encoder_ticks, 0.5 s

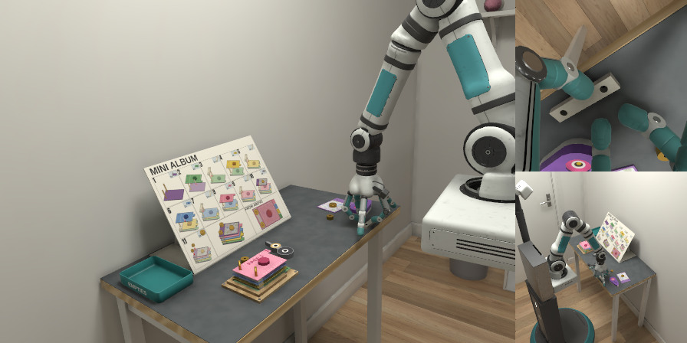R joints 14 17 138 -1 25 -9, 395 -83 821, 0 -1 -100, 100 -7 0, 31, tips 0 -23 133, 113 -37 129, 14 19 132, -14 19 132, -113 -37 129. Torso joints 630. Base. Camera -28 1002 1339, 58 -76 -29, -81 -58 -7
2205,2241,3621,2040,2331,1947,31,0,-23,133,113,-37,129,14,19,132,-14,19,132,-113,-37,129,630,0,0,2048

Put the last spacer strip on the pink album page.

2209,2281,3619,2049,2293,1931,30,0,-23,132,114,-37,128,14,19,132,-13,19,132,-113,-36,129,630,0,0,2048
